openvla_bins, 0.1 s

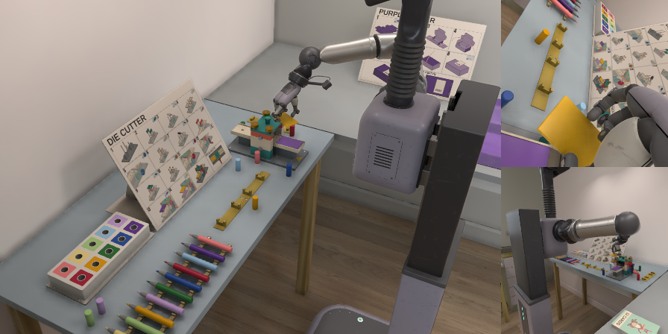R 109 -146 1654, -1 81 59, -81 35 -48, 27, tips 14 13 91, 13 67 91, 5 38 53, -8 36 47. Base. Camera 1007, 0 -81 -59

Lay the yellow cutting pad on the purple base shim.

135 135 131 128 116 120 38 128 128 128 128 128 128 128 128 128 128 128 128 128 128 128
